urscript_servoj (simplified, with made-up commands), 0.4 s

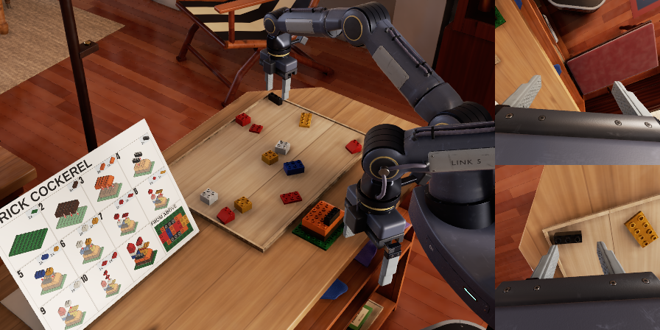R joints 72 49 -1 42 -6 71 -90, 231 -783 59, 0 1 -100, -32 95 1, 59. L joints -35 29 -6 87 -15 75 35, 444 40 268, 0 0 -100, 0 100 0, 110. Torso joints 511. Base. Camera 929 653 1084, -30 -71 -64, -92 38 1
right: servoj([1.2618, 0.8474, -0.0090, 0.7358, -0.1032, 1.2322, -1.5692])
right: rq_move(119)
left: servoj([-0.6081, 0.5073, -0.1000, 1.5109, -0.2624, 1.3111, 0.6077])
left: rq_move(0)
set_torso([0.511])
set_base([0.000, 0.000, 0.0000])

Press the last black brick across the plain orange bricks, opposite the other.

right: servoj([1.2799, 0.9157, -0.0066, 0.6160, -0.0956, 1.2694, -1.5800])
set_base([0.000, 0.000, -0.0003])
